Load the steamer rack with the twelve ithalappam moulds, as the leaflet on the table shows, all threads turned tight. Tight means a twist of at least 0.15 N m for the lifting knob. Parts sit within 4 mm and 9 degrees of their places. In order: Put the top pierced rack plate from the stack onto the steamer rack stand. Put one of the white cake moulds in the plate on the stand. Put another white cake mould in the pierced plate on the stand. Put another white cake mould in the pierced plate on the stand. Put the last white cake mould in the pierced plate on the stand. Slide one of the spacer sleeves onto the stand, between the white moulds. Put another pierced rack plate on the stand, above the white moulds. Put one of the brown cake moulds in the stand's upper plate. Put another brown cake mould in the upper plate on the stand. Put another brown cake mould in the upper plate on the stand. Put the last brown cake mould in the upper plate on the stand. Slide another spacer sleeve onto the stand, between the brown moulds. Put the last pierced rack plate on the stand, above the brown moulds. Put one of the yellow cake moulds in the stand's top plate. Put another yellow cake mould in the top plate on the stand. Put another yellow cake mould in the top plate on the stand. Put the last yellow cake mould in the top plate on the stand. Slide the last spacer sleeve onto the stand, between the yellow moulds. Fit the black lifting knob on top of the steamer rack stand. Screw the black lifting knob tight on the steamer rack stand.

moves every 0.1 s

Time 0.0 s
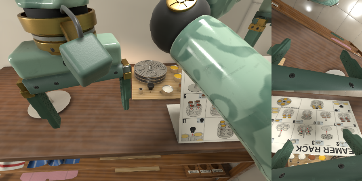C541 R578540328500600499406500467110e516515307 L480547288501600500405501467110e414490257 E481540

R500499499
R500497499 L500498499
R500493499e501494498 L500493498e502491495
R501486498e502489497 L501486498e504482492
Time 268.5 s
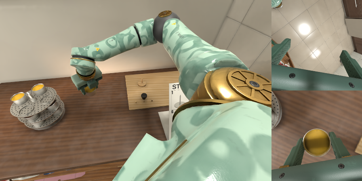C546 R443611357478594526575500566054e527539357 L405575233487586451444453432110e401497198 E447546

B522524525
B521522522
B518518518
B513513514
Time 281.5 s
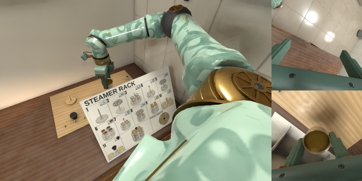C546 R462611368500600500506500600054e531536357 L405576233487586451444453432110e399497197 E447546

hold
hold
hold
B502503504
B506513516
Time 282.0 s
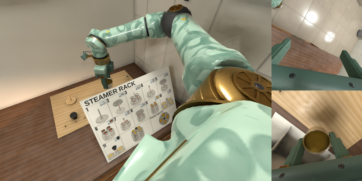C546 R462611368500600500506500600054e530536357 L405575233487586451444453432110e399497196 E447546

B511526531
B516537543
B518542550
B518542550
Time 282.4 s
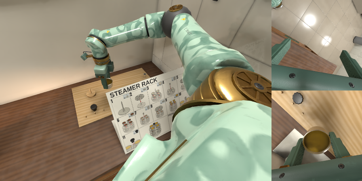C546 R462611368500600500506500600054e532536357 L405576233487586451444453432110e400497197 E447546

B515536543
B511526530
R503500501 B506513515
B505508510
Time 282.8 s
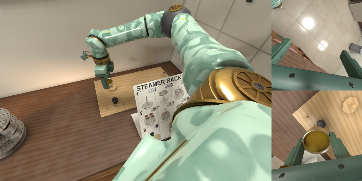C546 R462611368501600501506499600054e532536358 L405576234487586451444453432110e400497197 E447546

B509512516
B514519526
B519526534
B522531540
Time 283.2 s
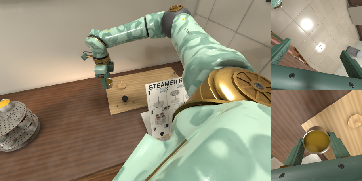C546 R462611368500600500506500600054e526536356 L405575233487586451444452432110e397497194 E447546

B523532542
B521530540
B518526534
B514520526
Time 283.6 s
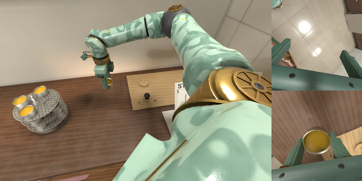C546 R462611368500600500506500600054e531536357 L405576233487586451444453432110e400497196 E447546

B508512515
B504505507
B506505508
B511509515
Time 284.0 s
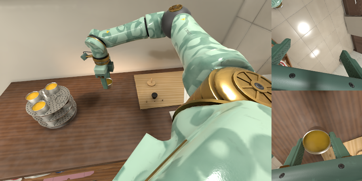C546 R461611368500600500506500600054e530536357 L405575233487586451444453432110e398497196 E447546

B515514523
B519519529
B522522533
B524522535
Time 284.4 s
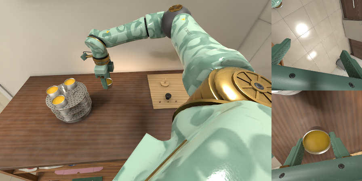C546 R462611368500600500506500600054e528536357 L405576233487586451444453432110e398497195 E447546

B524522535
B522521533
B519518529
B515514522
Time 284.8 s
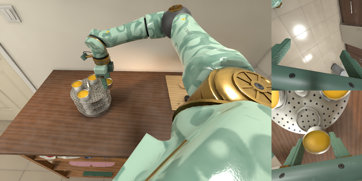C546 R462611368500600500506500600054e532536357 L405576233487586451444453432110e400497196 E447546

B509509514
hold
hold
hold
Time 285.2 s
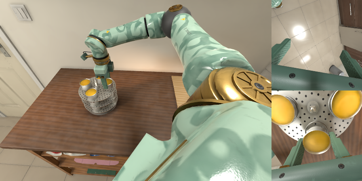C546 R462611368500600500506500600054e531536357 L405576233487586451444453432110e399497196 E447546

hold
hold
hold
hold
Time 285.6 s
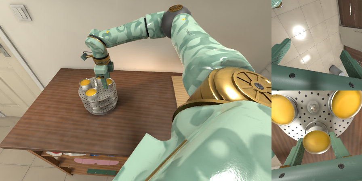C546 R462611368500600500506500600054e531536357 L405576233487586451444453432110e400497196 E447546

hold
hold
R500500499
R500505499
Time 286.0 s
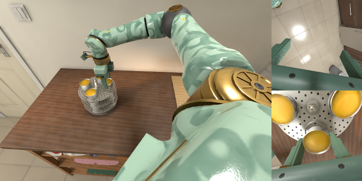C546 R462611368500600500506500600054e531536357 L405576233487586451444453432110e399497196 E447546

R499510499
R499512500
R500511500
R501507499
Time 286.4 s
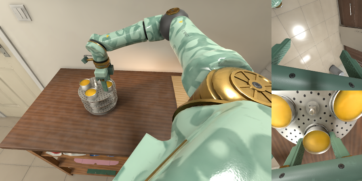C546 R461616368500600500506500600054e530538357 L405576233487586451444453432110e399497196 E447546

hold
R500499500
hold
R500499500500500500512
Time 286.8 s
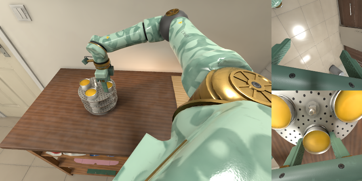C546 R461617368500600500506500600054e530538357 L405576233487586451444453432110e399497196 E447546

hold
hold
hold
R500498499
R500492499
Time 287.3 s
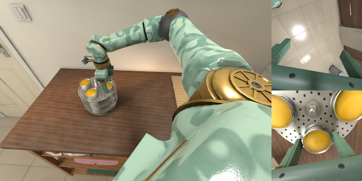C546 R461616368500600500506500600066e530538357 L405576233487586451444453432110e399497196 E447546

R501484500
R504476503500503501500
R508473507500508502500
R514483512501513504500
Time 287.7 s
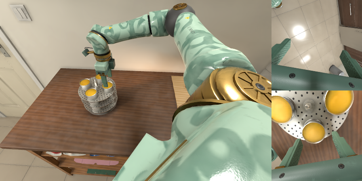C546 R464607370498600501513500599066e533535357 L405576233487586451444453432110e399497197 E447546

R518496517501516505500
R520505519501518506500
R520509519502518506500
R520510518502518505500
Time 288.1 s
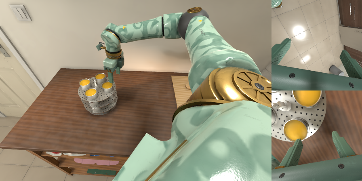C546 R472609378490599504538500592066e544537357 L405576233487586451444453432110e399497196 E447546

R520509518503518505500
R520509519503518505500
R520510519503518505500
R520510519504518505500
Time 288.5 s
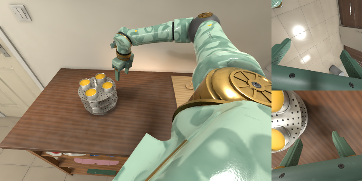C546 R480613386485598511561500579066e553540355 L405576233487586451444453432110e399497196 E447546

R520509519504518504472
R520509519505518504500
R520509519505518504500
R520509519505518504500
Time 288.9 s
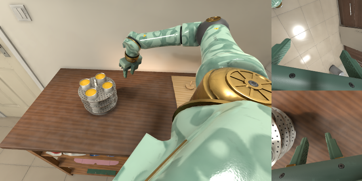C546 R488617394483596522580500560038e560543353 L405576233487586451444453432110e399497196 E447546

R520509519505518503500
R521509519506518502500
R521509519506518502500
R521509519506518502500
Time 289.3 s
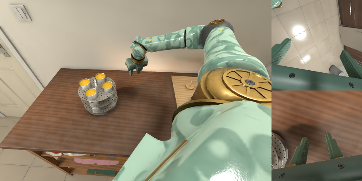C546 R497621403487594533593500537038e563544352 L405576233487586451444453432110e399497196 E447546

R521509519506518502500
R521509519506518502500
R521508519506518501500
R521509519506518500500
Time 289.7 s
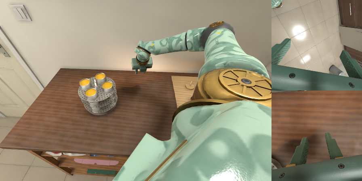C546 R506625411495590543599500511038e564545351 L405576233487586451444453432110e399497196 E447546

R520508519507518500500e493500503
R521509519507518500500
R521508519506518500500
R521509518506518499500
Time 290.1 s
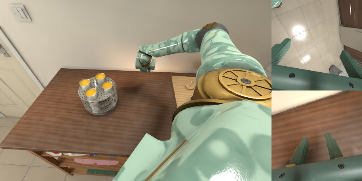C546 R514629419507586550599500485038e561546353 L405576233487586451444453432110e399497197 E447546

R521508518506518498500
R521508518506518498500
R521508518506518498500
R519509517506517498500
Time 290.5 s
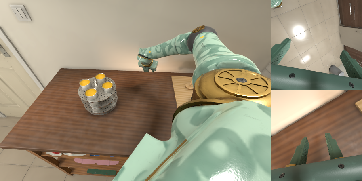C546 R523633427523582553592500460038e555549354 L405576233487586451444453432110e399497197 E447546

R516511514505514498500
R512512510503510498500
R508512506502507498500
R504507503
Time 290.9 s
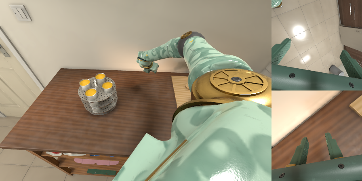C546 R527638431532579552585500448038e547554355 L405576233487586451444453432110e399497196 E447546

hold
hold
hold
hold
B495497496
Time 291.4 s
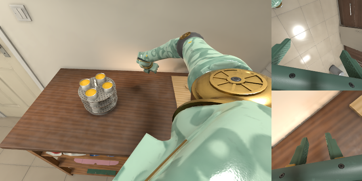C546 R528639431533579552585500447038e547554355 L405576233487586451444453432110e399497197 E447546

B487491489
B479485482
B473481476
B469478473
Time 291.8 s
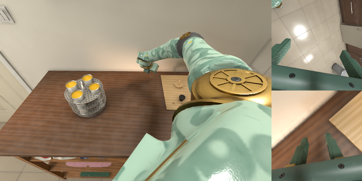C546 R528639431533579552585500447038e547554355 L405576233487586451444453432110e399497196 E447546

B468478472
B470479474
B475483478
B483488485
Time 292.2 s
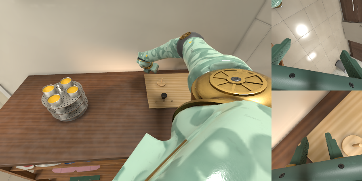C546 R527639431532579552585500447038e544554356 L405575233487586451444452432110e397497196 E447546

B491494492
B494495495
B491490491
B484484483
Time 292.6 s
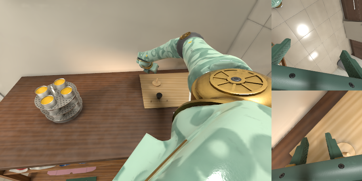C546 R528638431533579552585500447038e549554356 L405576234487586451444453432110e401497197 E447546

B477479477
B473476473
B472474472
B474475473
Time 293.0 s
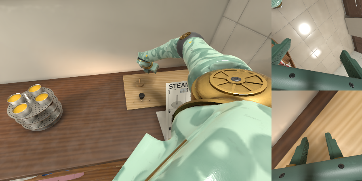C546 R528639431533579552585500447038e544554356 L405576233487586451444453432110e397497195 E447546

B477479477
B482484482
B489490489
B495494495
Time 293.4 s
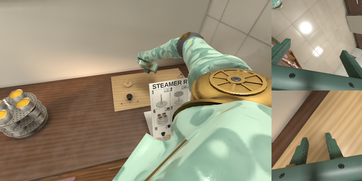C546 R527639431532579552585500448038e545554355 L405575233487586451444452432110e398497196 E447546

B495493494
R499500500 B490487488
B484480481
B480474476
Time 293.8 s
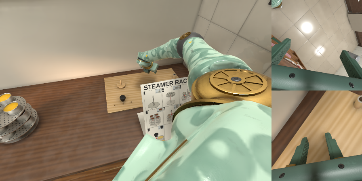C546 R528639431533579552585500447038e544554355 L405576233487586451444453432110e398497195 E447546

B478471473
B477472473
B479474475
B483478479
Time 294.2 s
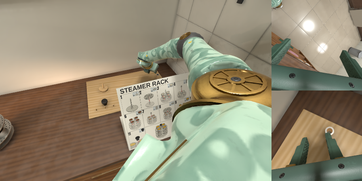C546 R528639431532579552585500447038e544554355 L405576233487586451444453432110e398497195 E447546

B487484485
B493491492
hold
hold
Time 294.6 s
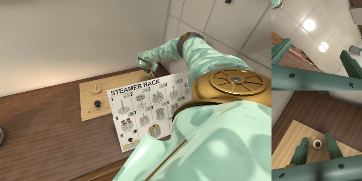C546 R528639431532579552585500448038e547554355 L405576233487586451444453432110e399497197 E447546

hold
hold
R501505501
R500510501
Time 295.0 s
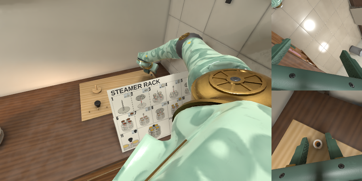C546 R527640431532579552585500447038e546555355 L405576233487586451444453432110e399497196 E447546

R499516501
R500519501
R500518501
R500514500
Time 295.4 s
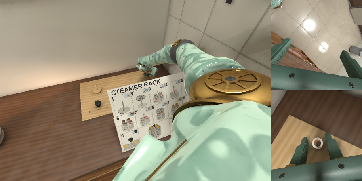C546 R528648432533579552585500447038e542560355 L405576233487586451444453432110e399497196 E447546

R500508499
hold
hold
R501499500
hold
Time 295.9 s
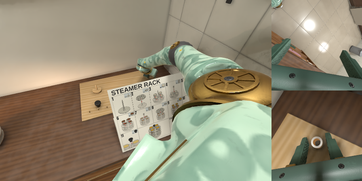C546 R528649432533579552585500447038e541562354 L405576233487586451444453432110e399497196 E447546

hold
R500499500500500500476
hold
hold
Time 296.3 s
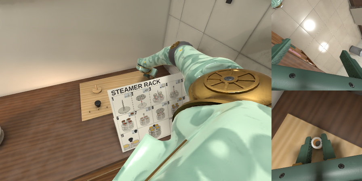C546 R528649432533579552585500447021e541562354 L405576233487586451444453432110e399497197 E447546

hold
R500496499
R500488499
R496480496500498501490
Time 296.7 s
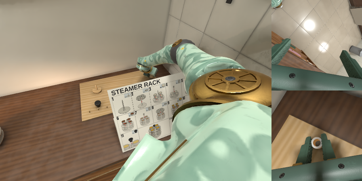C546 R527646432532579552585500448021e542560355 L405576233487586451444453432110e399497196 E447546

R488474491500495501500
R479472484500491500500
R469473477500487500500
R462475473500485500500
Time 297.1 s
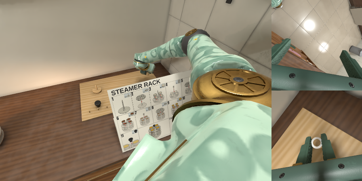C546 R517635424523579557592501461020e550552355 L405576233487586451444453432110e399497197 E447546

R460477472499484500500
R459478471499483500500
R459478471500483500500e504489500
R458478471500483500500e499490501
